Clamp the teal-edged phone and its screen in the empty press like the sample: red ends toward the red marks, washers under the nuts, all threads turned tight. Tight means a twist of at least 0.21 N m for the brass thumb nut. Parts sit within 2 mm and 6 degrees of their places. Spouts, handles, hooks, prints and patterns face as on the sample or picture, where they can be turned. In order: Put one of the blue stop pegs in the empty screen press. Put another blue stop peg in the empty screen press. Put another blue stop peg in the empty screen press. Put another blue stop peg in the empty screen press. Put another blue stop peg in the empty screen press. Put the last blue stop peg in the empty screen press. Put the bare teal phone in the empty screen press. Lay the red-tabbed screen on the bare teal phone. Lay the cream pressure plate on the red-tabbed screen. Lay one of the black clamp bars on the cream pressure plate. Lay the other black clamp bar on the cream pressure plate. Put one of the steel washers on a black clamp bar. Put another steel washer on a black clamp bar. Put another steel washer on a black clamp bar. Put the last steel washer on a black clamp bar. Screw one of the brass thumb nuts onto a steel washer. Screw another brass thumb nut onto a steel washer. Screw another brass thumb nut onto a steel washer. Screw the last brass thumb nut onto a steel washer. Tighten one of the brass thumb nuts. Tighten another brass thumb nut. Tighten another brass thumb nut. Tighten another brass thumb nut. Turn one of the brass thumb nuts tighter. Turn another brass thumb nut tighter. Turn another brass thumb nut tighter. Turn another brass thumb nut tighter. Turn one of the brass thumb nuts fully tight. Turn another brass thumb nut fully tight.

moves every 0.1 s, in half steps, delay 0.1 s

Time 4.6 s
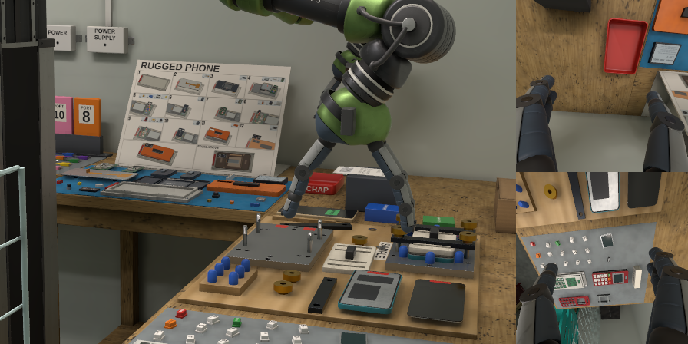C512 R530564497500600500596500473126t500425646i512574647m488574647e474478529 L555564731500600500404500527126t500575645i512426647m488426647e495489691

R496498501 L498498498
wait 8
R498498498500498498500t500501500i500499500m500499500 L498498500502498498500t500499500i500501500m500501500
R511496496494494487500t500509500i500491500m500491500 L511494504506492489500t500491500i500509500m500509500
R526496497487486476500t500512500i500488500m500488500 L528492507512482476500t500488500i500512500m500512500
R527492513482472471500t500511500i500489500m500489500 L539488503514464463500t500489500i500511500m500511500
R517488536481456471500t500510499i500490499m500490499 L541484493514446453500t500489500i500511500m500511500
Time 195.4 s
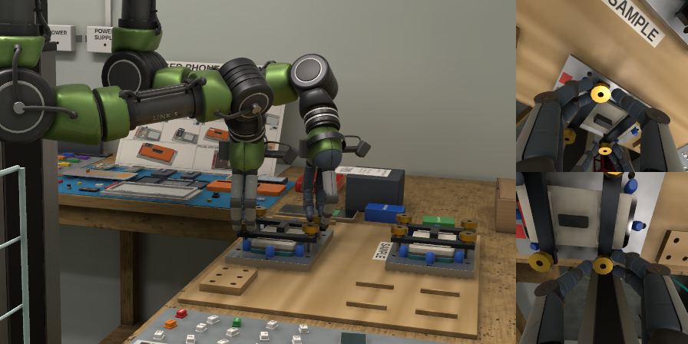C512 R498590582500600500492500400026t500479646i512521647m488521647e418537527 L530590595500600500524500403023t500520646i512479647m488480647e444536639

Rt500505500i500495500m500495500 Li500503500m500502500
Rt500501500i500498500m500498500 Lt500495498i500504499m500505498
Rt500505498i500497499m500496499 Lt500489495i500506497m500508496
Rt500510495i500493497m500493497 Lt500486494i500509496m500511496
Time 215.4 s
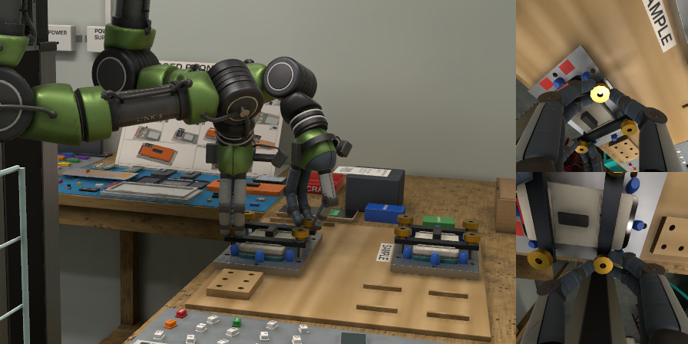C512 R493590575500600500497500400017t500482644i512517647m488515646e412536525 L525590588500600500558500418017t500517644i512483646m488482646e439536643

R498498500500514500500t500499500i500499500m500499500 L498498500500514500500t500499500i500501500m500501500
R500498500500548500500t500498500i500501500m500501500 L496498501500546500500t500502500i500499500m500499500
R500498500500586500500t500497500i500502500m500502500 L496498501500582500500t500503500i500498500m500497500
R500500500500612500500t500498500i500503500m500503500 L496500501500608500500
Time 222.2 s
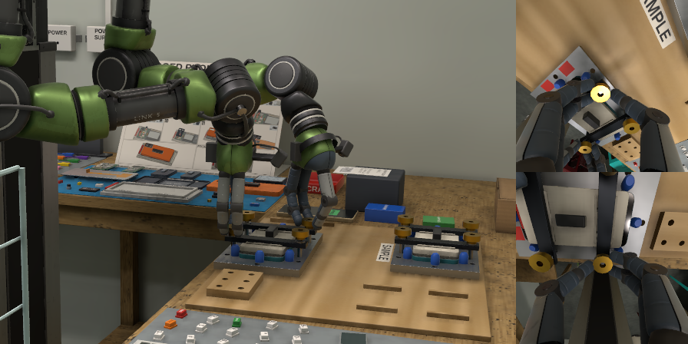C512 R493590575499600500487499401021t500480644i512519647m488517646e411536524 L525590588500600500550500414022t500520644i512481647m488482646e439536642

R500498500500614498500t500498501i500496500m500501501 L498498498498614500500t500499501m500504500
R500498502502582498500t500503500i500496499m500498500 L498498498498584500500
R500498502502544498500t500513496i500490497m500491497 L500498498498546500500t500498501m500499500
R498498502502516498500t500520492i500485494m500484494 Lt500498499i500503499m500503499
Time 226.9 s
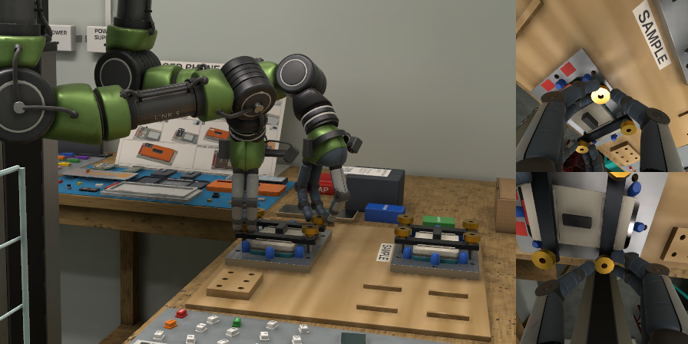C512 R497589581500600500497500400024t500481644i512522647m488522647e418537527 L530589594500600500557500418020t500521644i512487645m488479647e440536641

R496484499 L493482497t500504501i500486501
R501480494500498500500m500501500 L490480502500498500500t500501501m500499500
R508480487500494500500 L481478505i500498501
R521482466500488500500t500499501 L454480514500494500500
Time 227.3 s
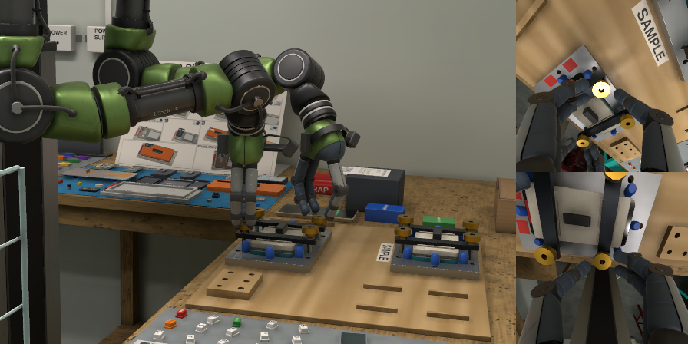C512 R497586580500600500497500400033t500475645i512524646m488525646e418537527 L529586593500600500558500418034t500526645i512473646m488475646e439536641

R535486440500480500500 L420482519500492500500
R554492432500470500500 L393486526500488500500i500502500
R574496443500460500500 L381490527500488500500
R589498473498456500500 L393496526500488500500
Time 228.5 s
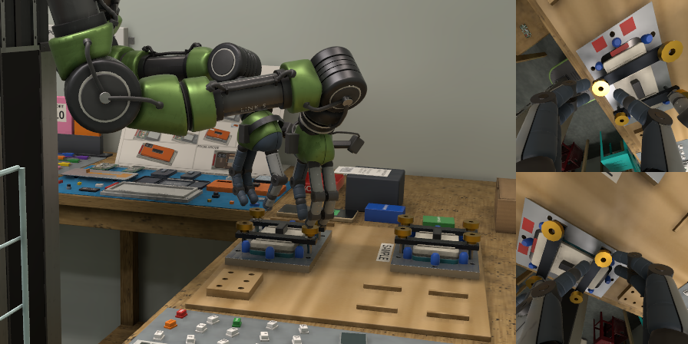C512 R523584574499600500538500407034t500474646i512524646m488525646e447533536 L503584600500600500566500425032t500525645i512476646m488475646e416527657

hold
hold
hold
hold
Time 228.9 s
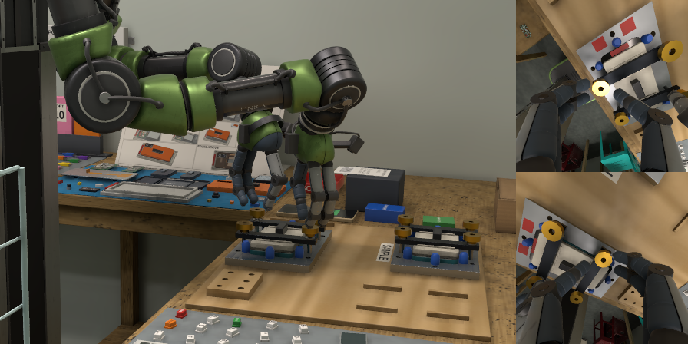C512 R524584574499600500538500407034t500474646i512524646m488525646e447533536 L503584600500600500566500425032t500525645i512476646m488475646e416528657

hold
R498504500 L498504498
R500512500 L498510498
R500516500 L500514500
R500516498 L498516500
R503516491 L493516505
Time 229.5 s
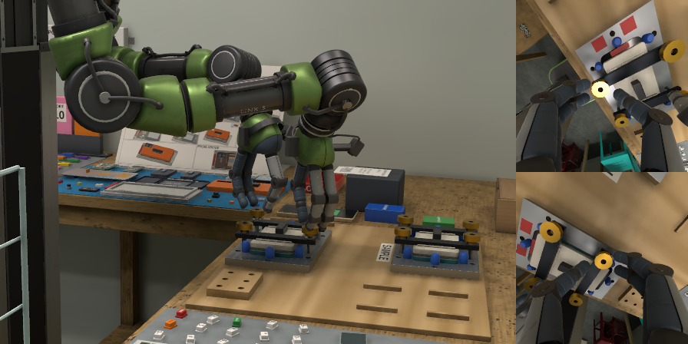C512 R524586574499600500538500407034t500474646i512524646m488525646e447533536 L503586600500600500566500425032t500525645i512476646m488475646e416528657

R506514485 L485516510
R518510487 L475510506
R529506489 L465506498
R536502486 L458502501500500502500
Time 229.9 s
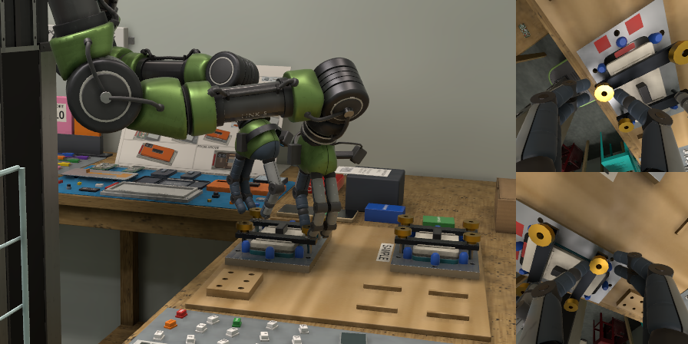C512 R525588572499600500537500407034t500474646i512524646m488525646e448533535 L502588601500600500566500425033t500525645i512476646m488475646e415527657

R535500476t500503499 L457500511
R524498464t500504499 L461500524
R509498456t500505499 L471500535t500495499
R489498457t500506499 L487500545t500493499
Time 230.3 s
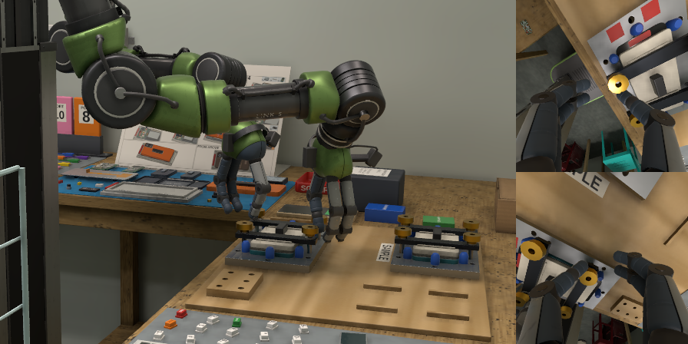C512 R531589569499600500538500407037t500471646i512524646m488525646e453532535 L495589602500600499566500425038t500531646i512476646m488475646e412524662

R474500462500498500500 L506500548t500492499
R460502476500498500500 L527500542t500492498
R456502491 L542500532t500496499
R459500509t500499500 L546502511
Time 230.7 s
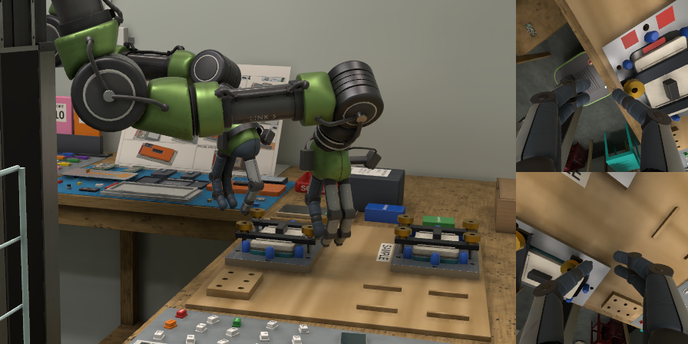C512 R528589562500600500538500407030t500478645i512524646m488525646e450533533 L494589608499600500565500424029t500522645i512476646m488475646e405522657

R463500522t500497500 L543502493t500502501
R473502535t500495501 L537500476t500504501
R487500543t500493502 L523500464t500507502
R505500546t500490503 L505500457t500509502
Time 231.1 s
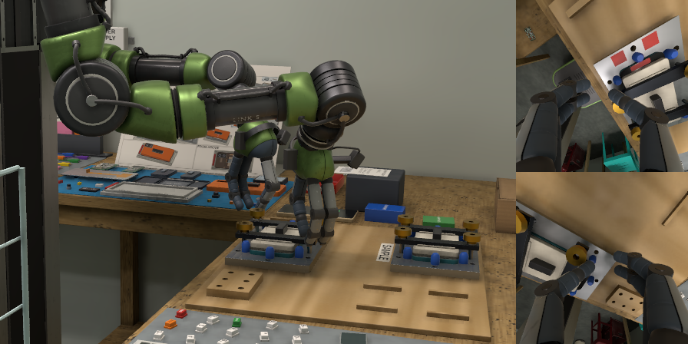C512 R522589564500600500538500407026t500482643i512524646m488525646e444534533 L501589609500600500566500425025t500517643i512476646m488475646e409525652

R523498541t500489502 L489500455t500511503
R539498528t500491502 L469500460t500508502
R544498511 L459500474t500503501
R541498493t500500501 L454500491
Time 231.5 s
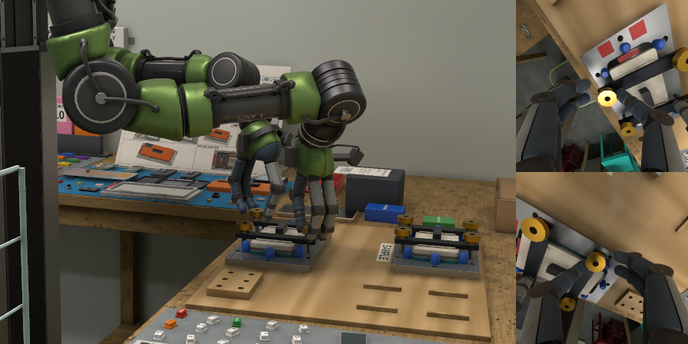C512 R524589571500600500538500408038t500470646i512524646m488525646e447533535 L502589602500600500566500425037t500529646i512476646m488475646e414527656

R533498478t500504499 L457498507t500499499
R521498466t500505499 L463500522t500497499
R507500458t500506498 L473500535t500495499
R491500457t500507498 L491500542t500492499
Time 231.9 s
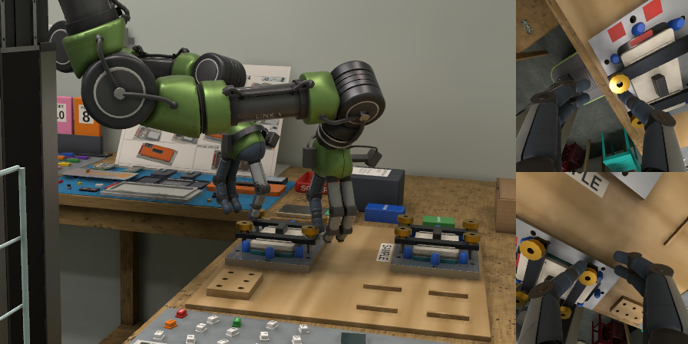C512 R531589569500600500538500407039t500469646i512524646m488525646e453532535 L495589602500600500566500425040t500533647i512476646m488475646e411524662

R474500462t500508498 L507500545t500490498
R457502475 L527500540t500489498
R454502491 L540500532t500491498
R457500509t500499501 L547500513
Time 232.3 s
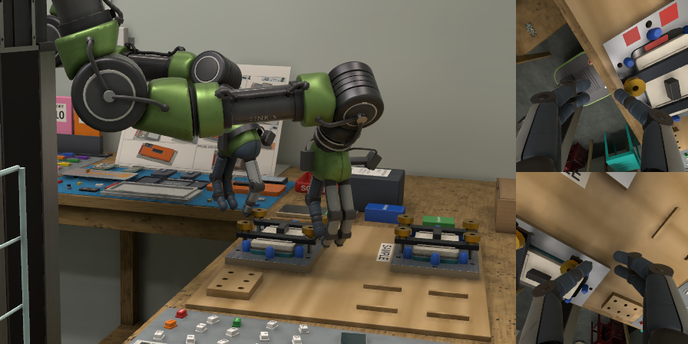C512 R528589562500600500537500407030t500478644i512524646m488525646e450533533 L494589608499600500565500424031t500524645i512476646m488475646e405522657

R463500524t500497501 L546500495
R475502534t500495502 L539500476t500504501
R490500540t500494502 L526500463t500508502
R507500541t500493502 L511500454t500514504
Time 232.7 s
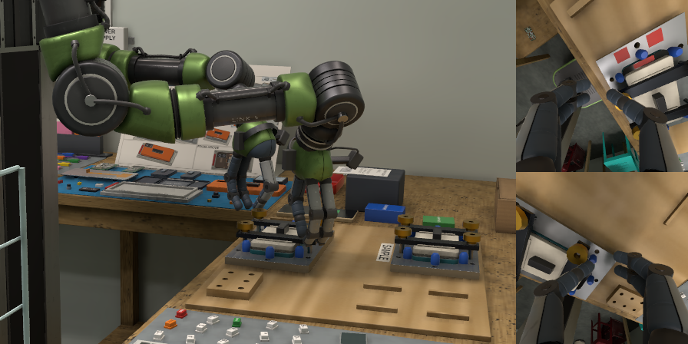C512 R522589564500600500538500407028t500480644i512524646m488525646e444534533 L500589609499600500566500425022t500515642i512476646m488475646e409525652

R521498539t500493502 L498498450t500521506
R519496531t500495501 L500496447t500527508
R507496521t500499500 L507494454t500531508
Rt500502499 L508494464t500534508
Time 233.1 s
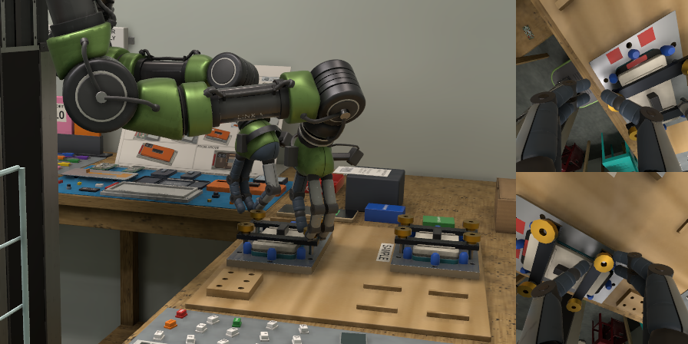C512 R524589573500600499538500408036t500472646i512524646m488525646e447534535 L501589605499600501566501425015t500507640i512476646m488475646e414527656

R495498505i500498500m500497500 L506496473t500537507
Ri500496500m500494500 Lt500526502
Ri500496500 Lt500497499
Rm500495500 Lt500485498
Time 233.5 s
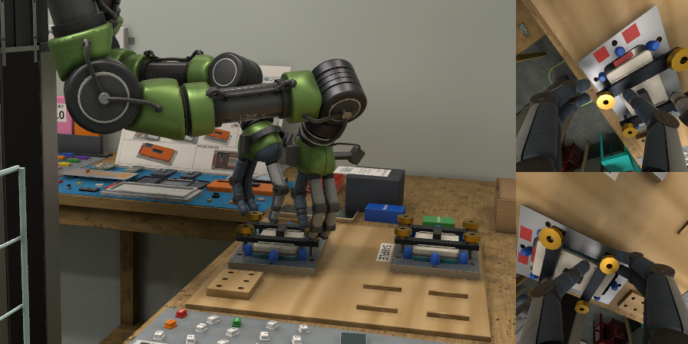C512 R524589573500600500538500407037t500474646i512527647m488527647e447533535 L503589599500600500566500425047t500540648i512476646m488475646e417528656

Rm500494499 Lt500482498
Ri500495499
Rm500492498
Rm500491498
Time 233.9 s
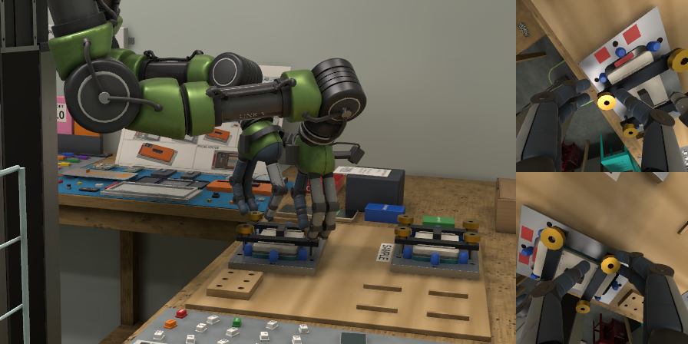C512 R524588573500600500538500407037t500474645i512527647m488528648e447533535 L503589600500600500566500425035t500528646i512476646m488475646e417528656

Ri500493498m500491498
Rm500490497
Ri500493498
Ri500493498m500489497
Ri500493498 L498500498
R496500503502494500500i500493498m500489497 L495500493500498498500
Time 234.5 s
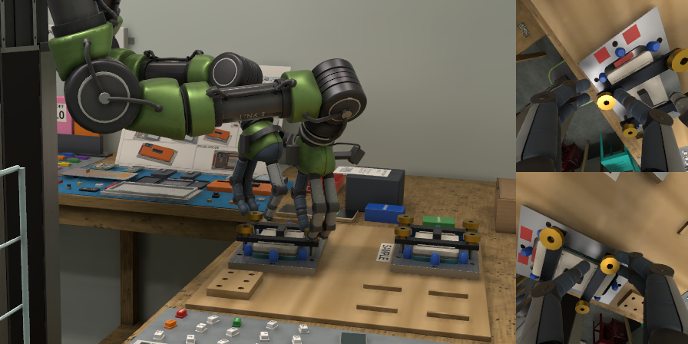C512 R524589573500600500538500407036t500474645i512526647m488527647e447533535 L503589600500600500566500425033t500526645i512476646m488475646e417528656

R496500501502486500500i500492498m500488497 L493500485500496498500
R497500494502472500500 L491502479500494498500
R498500490500462500500 L492502477
R500500490500462500500m500490498 L495502483500496500500
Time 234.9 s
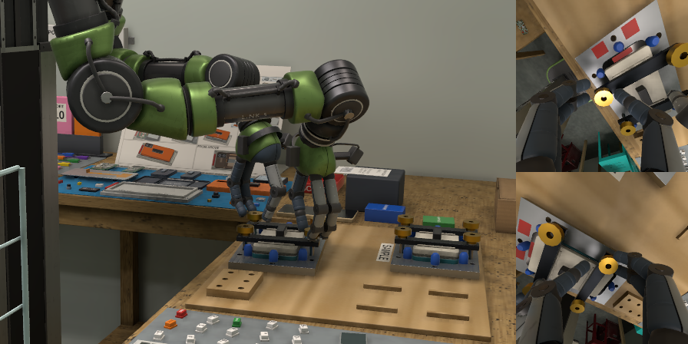C512 R524589572500600500547500412033t500474645i512524646m488524646e448533535 L502589597500600500568500426033t500526645i512476646m488475646e418528658

R501500494500470502500t500504500i500498500m500497500 L496500490t500496500i500503500m500504500
R499500496t500508500i500501501m500501501 Lt500492500i500507500m500507500
R500498498500492500500t500506498i500498500m500498500 Lt500494498i500504499m500504499
Rt500512495i500491497m500492497 Lt500498500i500502500m500502500
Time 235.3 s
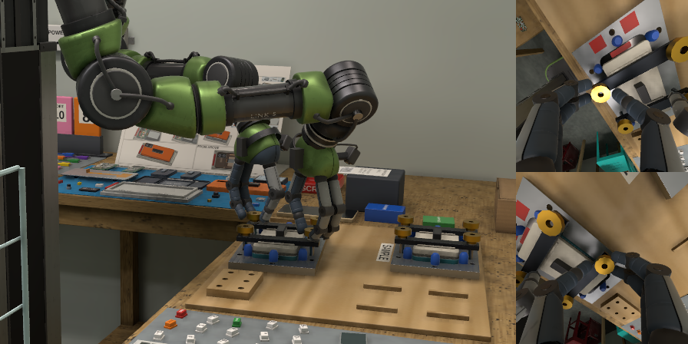C512 R524589571499600500560501420026t500479645i512522646m488520646e451532536 L502589595500600500569500427025t500521645i512479646m488479646e420528659

R498498500t500517491i500484494m500485494 Li500504500m500504500
Rt500517492i500484494m500484494 Lt500502501i500503501
R498498500t500512496i500488497m500487496 Li500504500
Rt500510497i500490498m500489497 Lt500495499i500503499m500503499
Rt500511496i500489497m500488496 Lt500485494i500510496m500510496
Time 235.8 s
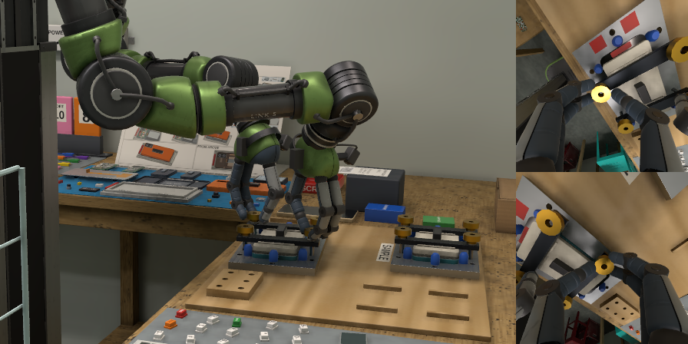C512 R524589571500600500560500420017t500484643i512518645m488518645e451532536 L502589595500600500569500427023t500522645i512482647m488482647e420528659

Rt500514495i500487496m500486496 Lt500477490i500516493m500516493
R498498500500506500500t500511496i500489496m500488496 L500498498500506500500t500478490i500517493m500517493
R498498500500540500500t500510496i500490496m500489496 L498498500500532500500i500518493m500518493
R498500500500580500500i500491497m500489496 L498498500500562500500t500479491
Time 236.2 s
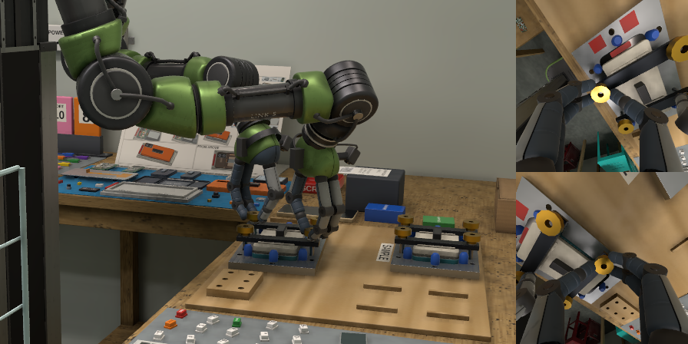C512 R524589571500600500559500419017t500483643i512517646m488517646e451532536 L502589595500600500567500426018t500518644i512483646m488483646e420528659

R498500500500610500500t500511496 L498498500500586500500
R498500500502622500500 L498498498500596498500m500516494
R500500500502624500500t500513495i500489496m500488496 L498498498498600498500
R498500500502626500500t500516493i500487495m500486495 L498498500498600500500
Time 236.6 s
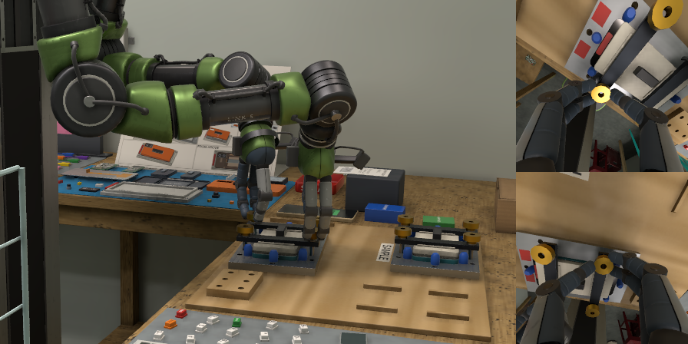C512 R525589571500600500502500400017t500483643i512517645m488517646e443535534 L501589595500600501527501404017t500518644i512483646m488485646e420530653

R498500500500626500500t500518492i500485495m500484494 L498498500498600500500
R498500500500620500500t500514494i500489496m500488495 L498498500498594500500t500484493i500513495m500512495
R498498500502582498500t500505499i500496499m500496499 L498498500500564500500t500494499i500505499m500504499
R498498500502534498500t500499500i500501500m500501500 L498498500500524500500t500501500i500499500m500499500
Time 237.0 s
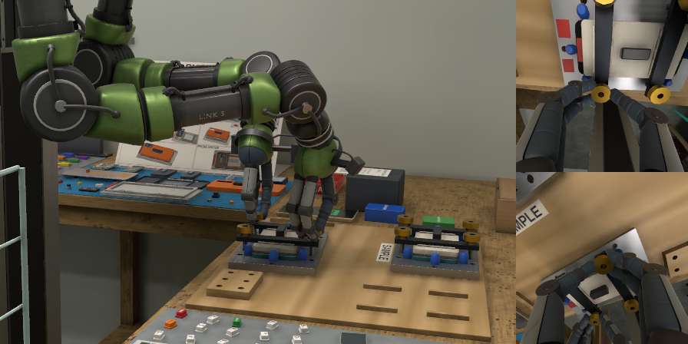C512 R525589571499600500437499423017t500483643i512517645m488516645e433536532 L501589595501600500472500404017t500518644i512483646m488484646e426533647

R496500501500472498500t500498500i500502500m500502500 L500498500500466502500t500502500i500498500m500498500
R496500501500422498500 L500500500500420502500i500498500m500498500
R496500503500392498500 L500500500500388500500
R496500503502382500500 L498500500500378498500i500499500
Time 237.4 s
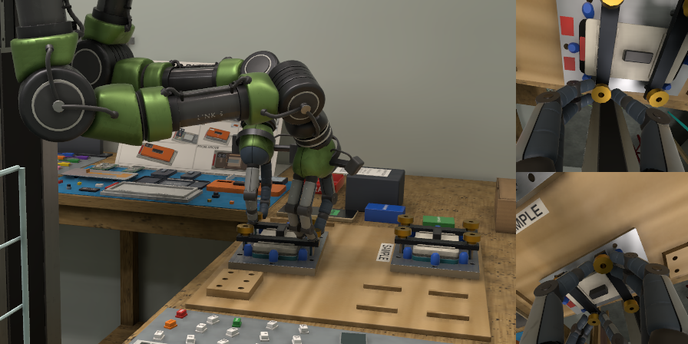C512 R525589571500600500450500413022t500480644i512519646m488519646e432536532 L501589595500600501492501400023t500521644i512481646m488481646e426532648

R496498503502382500500 L498498500498378498500
R498496500502386500500 L500498498498384498500
R498498500502386500500t500501500i500498500 L502496498497414496500
R498498500500384500500t500497502i500501501m500501501 L500496498497450496500t500502501i500501500
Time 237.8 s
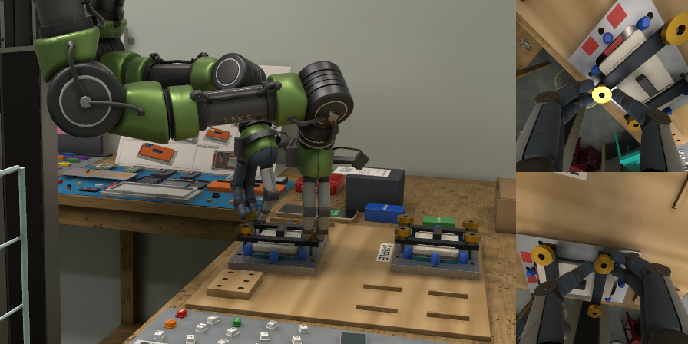C512 R524589571500600500508500400022t500481643i512521646m488519646e442535534 L501590596499600501551501414024t500522644i512480646m488481646e420529656

R498498500500408500500t500500502m500502501 L500496498i500504500m500504500
R498498500500446500500t500502500i500496499m500497499 Lm500500501
Rt500513495i500489496m500489496 Li500504500m500501500
Rt500520490i500482493m500482493 Lt500494498i500503499m500505498
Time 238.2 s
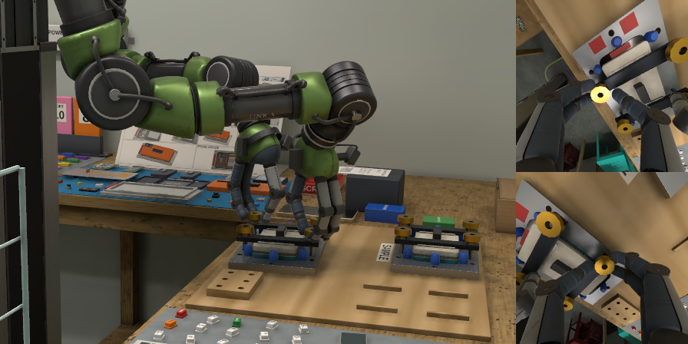C512 R524589571500600500559500420022t500481645i512521646m488520646e450532536 L502589595500600500569499427025t500523645i512482647m488480647e420528659

R498498500500498500500t500518491i500483493 L498500498t500485495i500510496m500513495
Rt500515494i500485495m500485495 Lt500477490i500517493m500519492
Rt500511496i500488496m500488496 Lt500480491i500517493m500519492
R498496500500502500500 Li500517493m500520492
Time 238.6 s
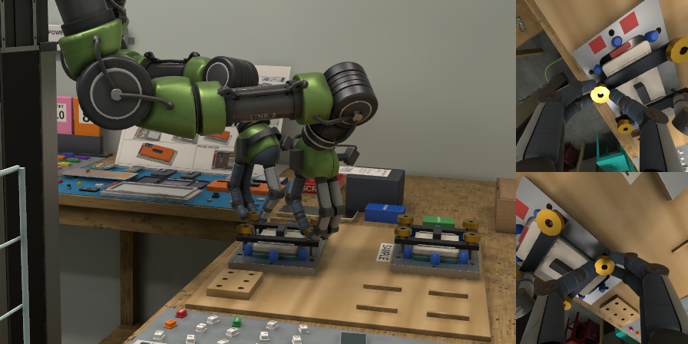C512 R524590571500600500561500421017t500484643i512519645m488518645e451532536 L502589595500600500568499427017t500517643i512484646m488482646e420528659

R498496500500530500500t500513495i500486496m500486496 L496498499500522500500
R500498500500570500500t500515494i500485495m500484495 L496498499500554500500
R500498500500602500500t500516493i500484494m500484494 L496498499500580500500
R498498500500618500500t500511496i500489497m500488496 L496498499500594500500
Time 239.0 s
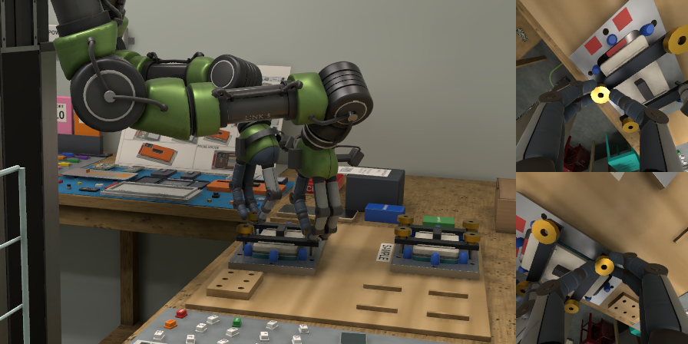C512 R525590571500600500541500409017t500483643i512518646m488517646e449533535 L502589595500600500555500417017t500517643i512485646m488482646e420529658

R498498500502624500500 L496498499500598500500
R498498500502626500500t500514495i500487496m500487496 L496498499498600500500
R498498500502626500500t500516493i500485494m500485494 L496498499498600500500
R498498500500624500500t500519492i500483494m500484494 L496498501498600500500
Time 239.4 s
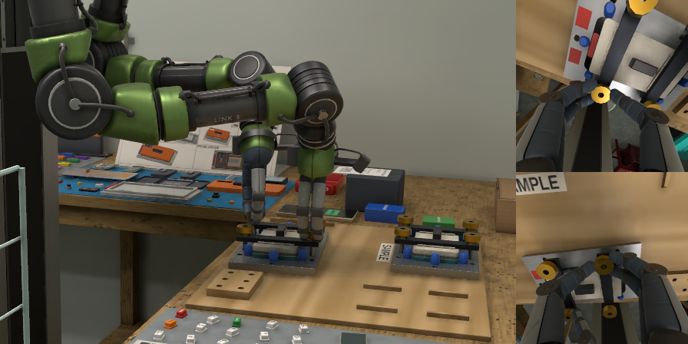C512 R525590571499600500480500402018t500483644i512518646m488517646e438536533 L502589595500600501509501400017t500518643i512485646m488483646e422531650

R498498500502596498500i500483493m500484493 L496498501500578500500
R498496500502558498500 L496498501500546500500
hold
hold
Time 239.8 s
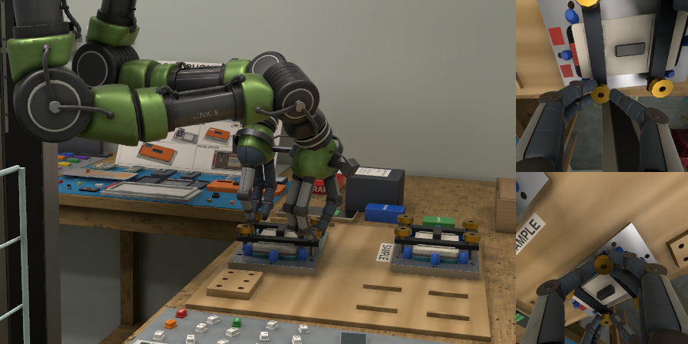C512 R525590571499600501429500429017t500483644i512518646m488516646e431536532 L501589595500600500463500407016t500518643i512485646m488483646e428533646

hold
hold
hold
R496498503498494500500t500512495i500489496m500489496 L496498501500494500500t500487495i500511496m500512496
R496498503498486500500t500503499i500497499m500497499 L496498501500484500500t500497499i500503499m500503499
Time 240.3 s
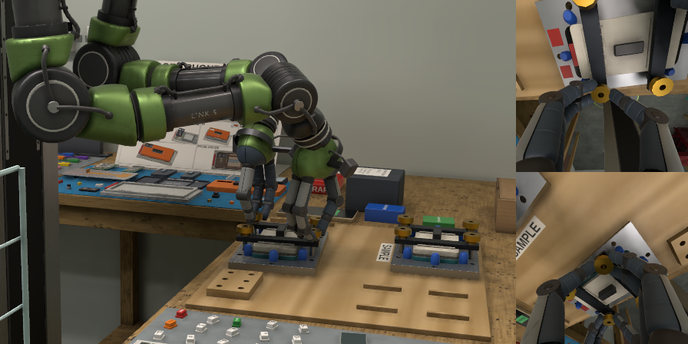C512 R525590571500600501427501432017t500483644i512518646m488517646e430536532 L501589595500600500461500408017t500518643i512485646m488483646e429533646

R494498503498452500500t500499500i500501500m500501500 L496498501500450500500t500501500i500499500m500499500
R494498503500418500500t500498500i500502500m500502500 L498500500500414500500t500502500i500498500m500499500
R494498503500390498500 L498500500500386500500
R496498501502380498500 L498500500500376500500
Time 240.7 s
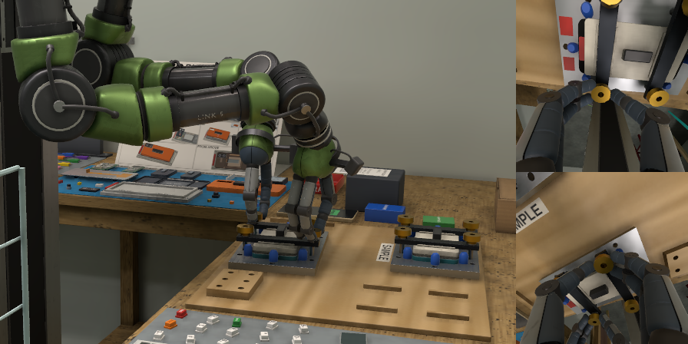C512 R525589571499600500443500418021t500481644i512520646m488518646e432536532 L501589595500600500483500402021t500520644i512483646m488481646e425532648

R498498500502382500500 L500498500500376498500
R500498500502386500500 L502498500499382496500
R500498500500386500500i500498499 L504496497497412496500
R498498500500384500500t500498502i500500501m500500501 L502498498497448496500t500503501m500501500
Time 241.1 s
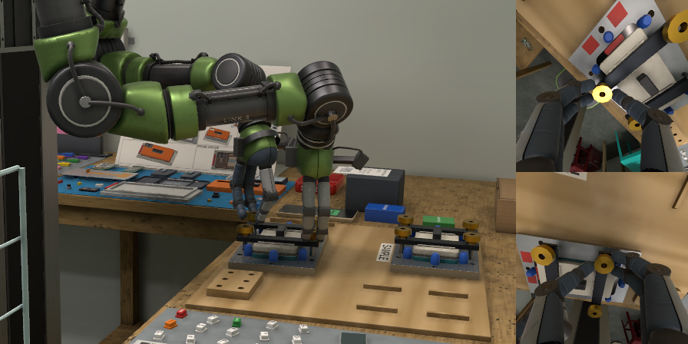C512 R524589571500600500516500401023t500481644i512522646m488519646e442535534 L501590596499600501557502418023t500521644i512482646m488481646e420529656

R498498500500408502500t500501502m500501501 Li500500501m500504501
R498498500500446502500 Li500499500m500504500
R498498500500478502500t500504501i500501500 Lt500501501m500501500
Rt500505498i500494498m500494498 Lt500491498i500507498m500507497
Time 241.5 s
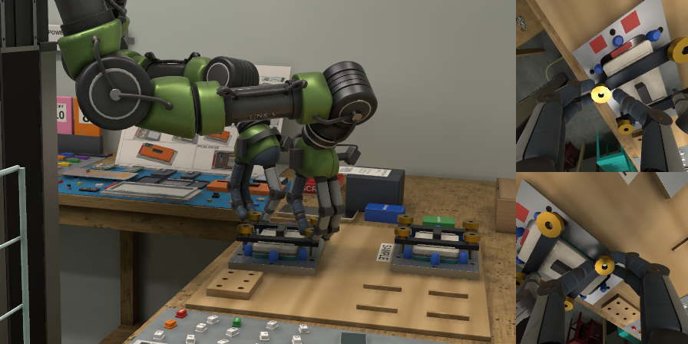C512 R524589571500600500559501420023t500481646i512522647m488521647e451532536 L502590595500600500569500427025t500524645i512481646m488482647e420528659

Rt500511495i500489496m500489496 Lt500481493i500514495m500514494
Rt500509495i500490497 Lt500477490i500518493m500518492
R498498500t500510495i500490497m500489496 Lt500481492
Rt500512495i500489497m500488496 L498496498500502498500t500481492i500518493m500519493
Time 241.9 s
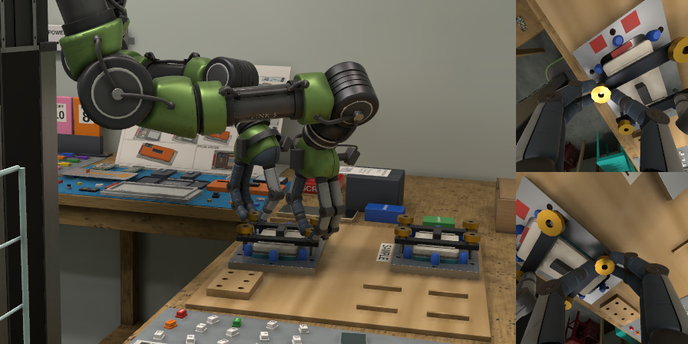C512 R524589571499600500561501420019t500483644i512519646m488519646e451532536 L502590595500600500569500427018t500519643i512484645m488483646e420528659

R498498500500528498500t500514494i500488496m500486495 L498496498500524498500
R498498500500568500500 L498498498500554500500
R498498500500604500500 L498498498500580500500
R498496500500620500500 L498498498498594500500
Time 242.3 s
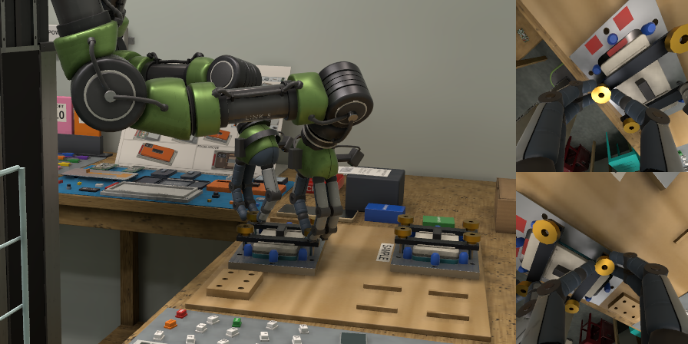C512 R525590571500600500542500409019t500483644i512519646m488519646e449533536 L501590595500600501555501417017t500519643i512485645m488484646e420529658

R498496500502626500500t500516494i500487496m500485495 L498498498498598500500
R498498500502626500500t500518492i500486495m500483494 L498498498498600500500
R498498498502626500500t500520491i500483494m500482493 L498498498498600498500
R498498498500624500500t500519492i500485495m500484494 L498498498498600498500t500482493i500515494m500516493
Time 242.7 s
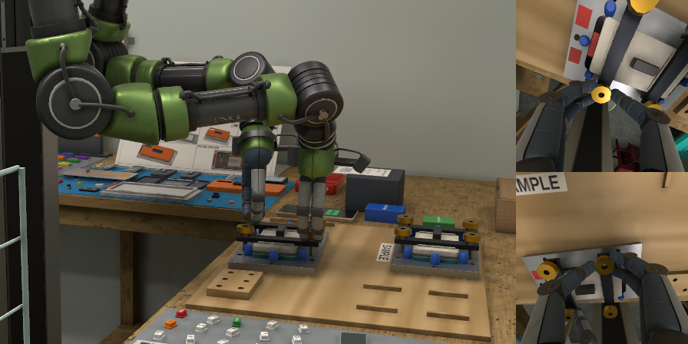C512 R525590571499600500480500402018t500483644i512519646m488518646e438536533 L501590595500600501509501400017t500519643i512485645m488484646e422531650

R496496501502594498500t500509497i500493498m500493498 L498498498498574500500t500492498i500507498m500508498
R496496501502550498500t500499500i500501500m500501500 L498498498500538500500t500501500i500499500m500499500
R494498501502490498500t500498500i500502500m500502500 L498498498500482500500t500502500i500498500m500498500
R494498501500436498500t500498500i500502500m500503500 L498498498500430500500
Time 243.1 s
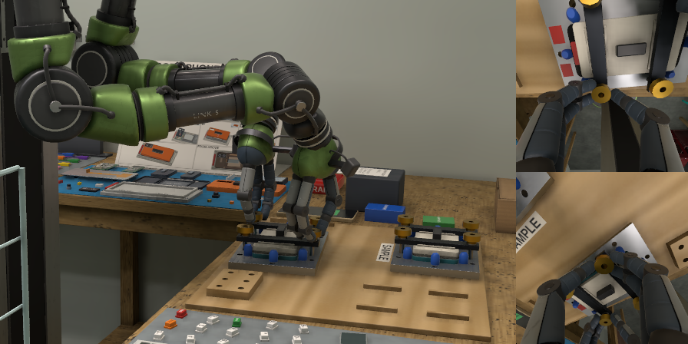C512 R525589571499600501431500428020t500482645i512519646m488519646e431536532 L501590595500600500465500406019t500520644i512484646m488483647e428533646

R496498501500400498500m500502500 L500498500500394500500
R498498500500384498500 L500500500500378500500
R498498502500382500500 L500500500500376498500t500498500
R498498500502386500500 L500500500500380498500
